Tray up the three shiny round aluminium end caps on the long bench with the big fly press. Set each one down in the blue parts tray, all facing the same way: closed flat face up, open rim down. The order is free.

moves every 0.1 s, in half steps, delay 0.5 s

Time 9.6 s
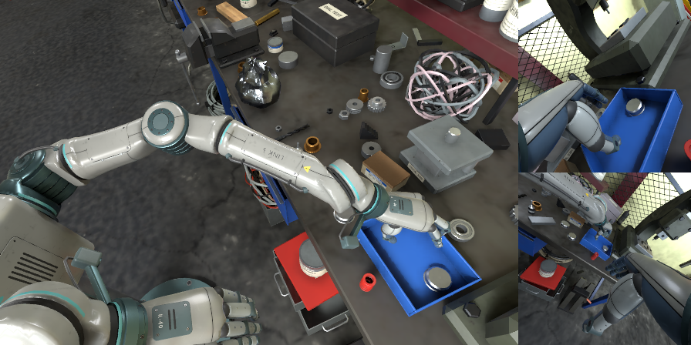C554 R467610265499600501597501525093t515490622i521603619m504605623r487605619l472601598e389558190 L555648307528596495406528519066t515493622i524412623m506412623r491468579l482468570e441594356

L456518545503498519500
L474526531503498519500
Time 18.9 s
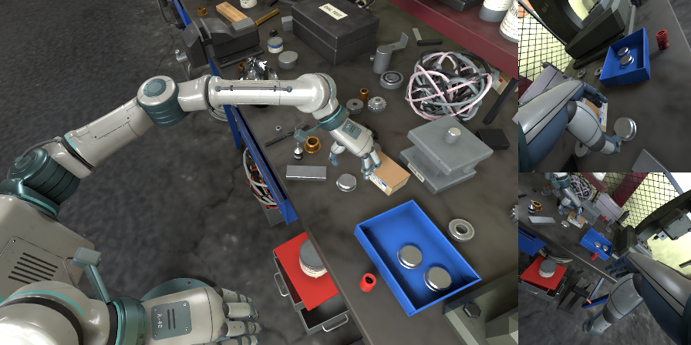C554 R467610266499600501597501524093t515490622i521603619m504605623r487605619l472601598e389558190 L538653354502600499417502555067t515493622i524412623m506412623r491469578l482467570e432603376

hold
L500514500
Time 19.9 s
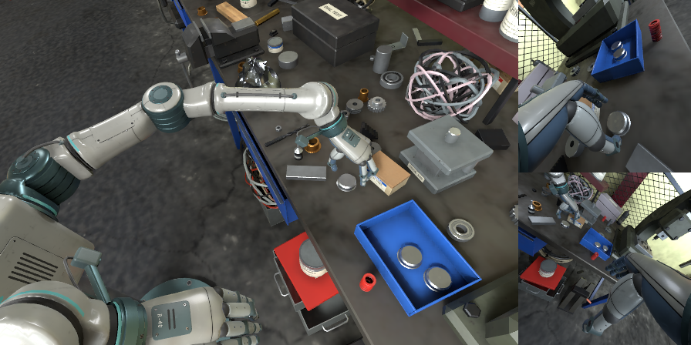C554 R467610266499600501597501524093t515490622i521603619m504605623r487605619l472601598e389558190 L538662354500600500418500557067t515493622i524412623m506412623r491469578l482467570e433607375

hold
hold
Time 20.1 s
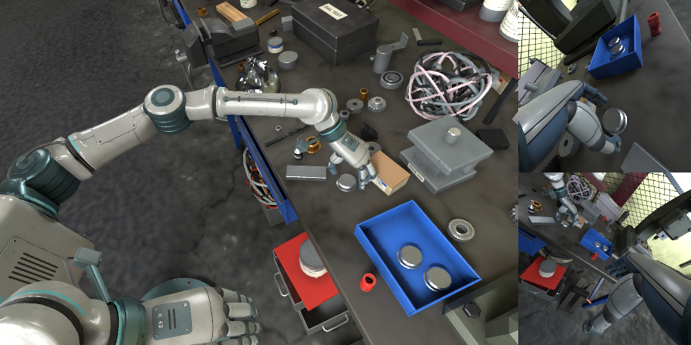C554 R467610265499600501597501524093t515490622i521603619m504605623r487605619l472601598e389558190 L538666354500600500418500557067t515493622i524412623m506412623r491469578l482467570e433608374

Lt500495500i500506500m500506500
Lt500489500i500512500m500512500
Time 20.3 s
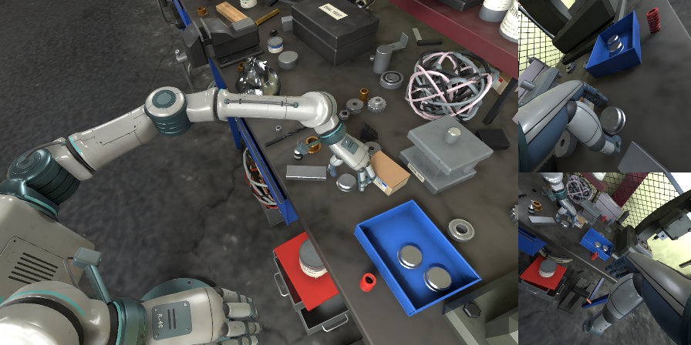C554 R467610265499600501597501524093t515490622i521603619m504605623r487605619l472601598e389558190 L538667354500600500418500557067t515493622i524412623m506412623r491469578l482467570e433608374

Li500512500m500512500
Lt500492500i500511500m500512500
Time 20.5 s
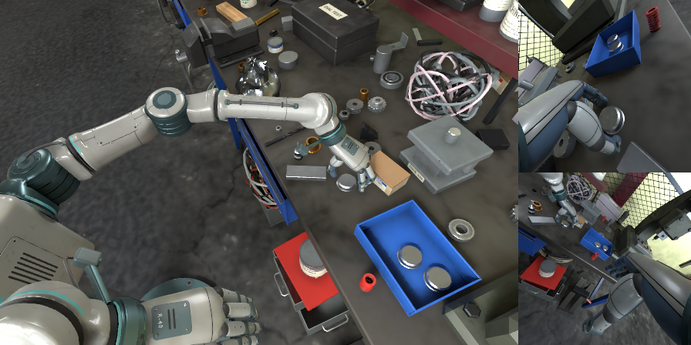C554 R467610265499600501597501524093t515490622i521603619m504605623r487605619l472601598e389558190 L538667354500600500418500557067t515493622i524412623m506412623r491469578l482467570e434608374

Lt500495500i500505500m500505500
Lt500506500i500502500m500501500
Lt501500499i499503499m500501499r500500498l501501499
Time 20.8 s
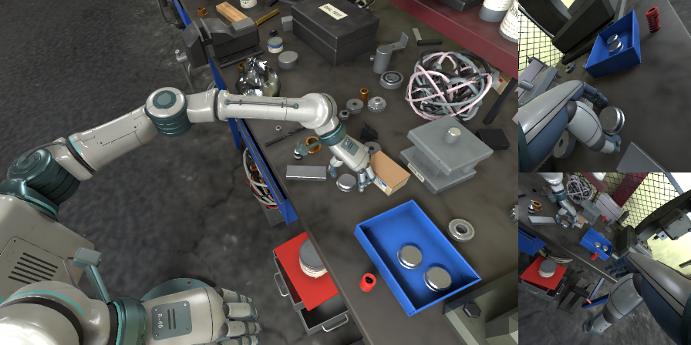C554 R467610265499600501597501524093t515490622i521603619m504605623r487605619l472601598e389558190 L538667354500600500418500557056t515489622i524418623m506417623r491469578l482467570e434608374

Lt501497499r500501496l501501497
Lt500495499i499505499m500504499r500501496l501501496
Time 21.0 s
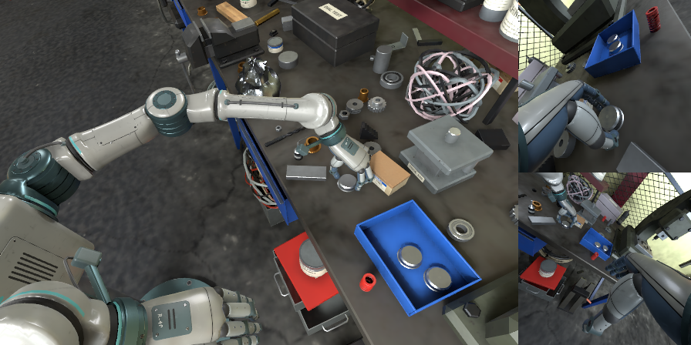C554 R467610265499600501597501524093t515490622i521603619m504605623r487605619l472601598e389558190 L538667354500600500418500557045t515484622i524424623m506425623r491469578l482467570e434608374

Li500505500r500501496l501501496
Li500506500r500501496l501501496
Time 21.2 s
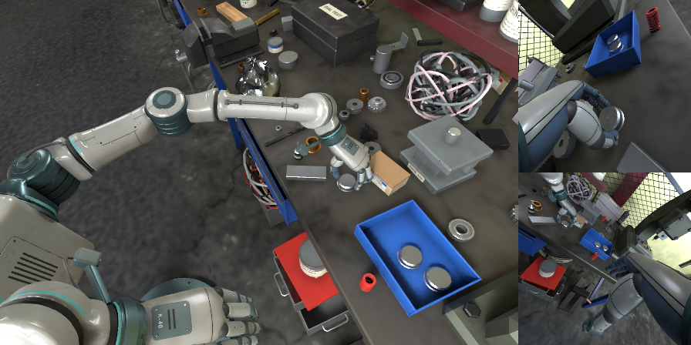C554 R467610265499600501597501524093t515490622i521603619m504605623r487605619l472601598e389558190 L538667354500600500418500557045t515485622i524425623m506426623r491469578l482467570e434608374

Lr500501496l501500497
Lr500501496l501500497
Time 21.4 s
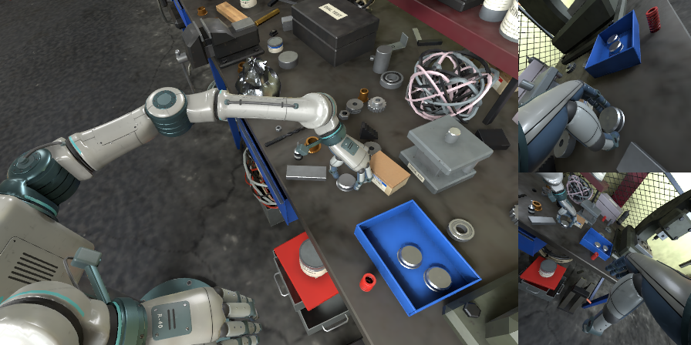C554 R467610265499600501597501524093t515490622i521603619m504605623r487605619l472601598e389558190 L538667354500600500418500557045t515486622i524426623m506427622r492469577l482468569e434608374

L500498500e500506500
L500484500500498500500r500500496e499502504
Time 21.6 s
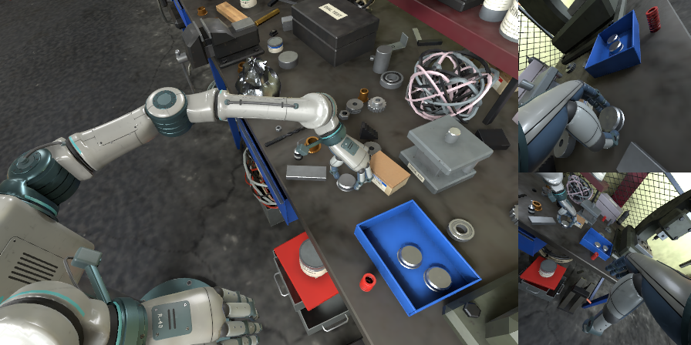C554 R467610265499600501597501524093t515490622i521603619m504605623r487605619l472601598e389558190 L538667354500600500418500557043t515485622i524426623m506427622r492470574l482469566e434608374

L500466500500494500500
L501440494500488500500
L506426485500482500500
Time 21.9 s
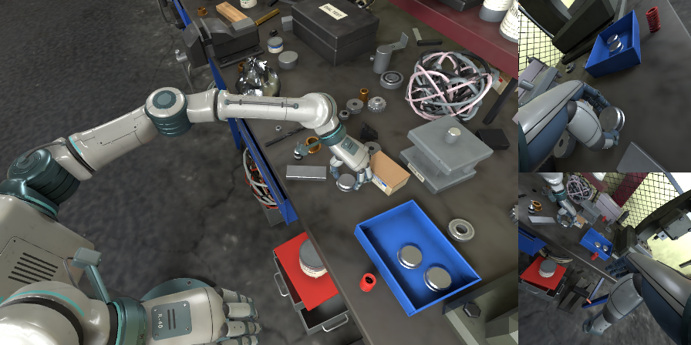C554 R467610265499600501597501524093t515490622i521603619m504605623r487605619l472601598e389558190 L538667354500600500418500557043t515485622i524426623m506427622r492470572l483469563e434608374

L520436453500478498500
L534460420500478498500
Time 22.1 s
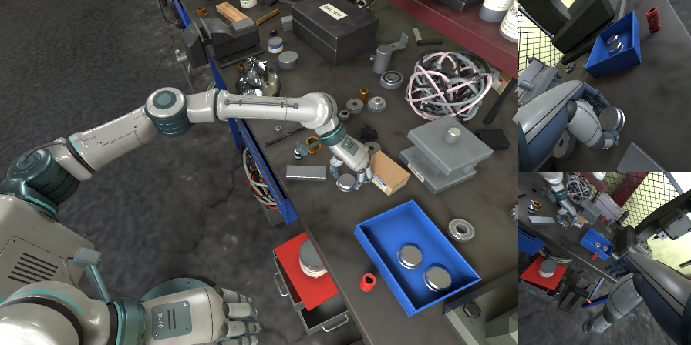C554 R467610265499600501597500524093t515490622i521603619m504605623r487605619l472601598e389558190 L538667354500600500418500557043t515485622i524426623m506427622r492471570l483469562e433609374

L542484403500478500500
L545496400498478500500
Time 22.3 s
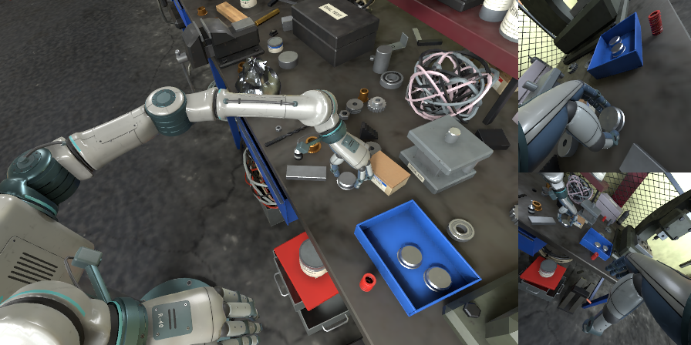C554 R467610266499600500597501524093t515490622i521603619m504605623r487605619l472601598e389558190 L538662353500600500416500554043t515485622i524427623m506427622r492471569l483469561e432606375

L541502407499478498500
L537502416500478498500
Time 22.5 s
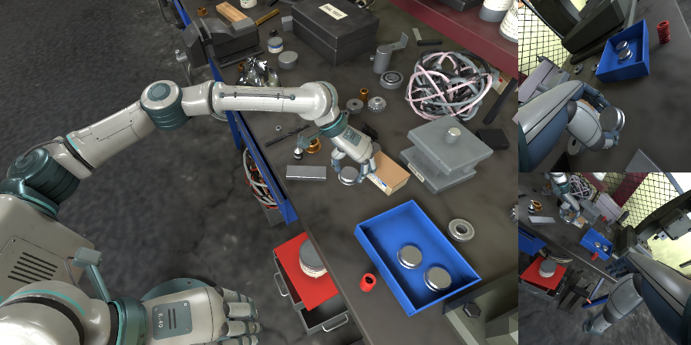C554 R467610266499600500597501524093t515490622i521603619m504605623r487605619l472601598e389558190 L539654351501600500412501547043t515485622i524427623m506427622r492471569l483469561e433602374

L531502431500478498500
L524504444500478498500
